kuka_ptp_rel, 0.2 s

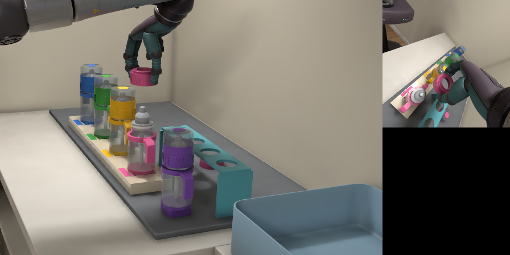R joints 49 63 81 51 -26 106 -95, 565 -118 1031, 1 0 -100, -28 96 0, 51, tips 16 12 124, 24 79 125, 7 78 125, -10 43 56, -22 42 51. Torso joints 599. Base. Camera 102 -1340 1315, 41 87 -29, 91 -41 4

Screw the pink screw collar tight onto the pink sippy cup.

PTP_REL {A1 1.49, A2 1.91, A3 -1.06, A4 0.14, A5 -2.24, A6 2.82, A7 -7.61}
GRIP(36.7)
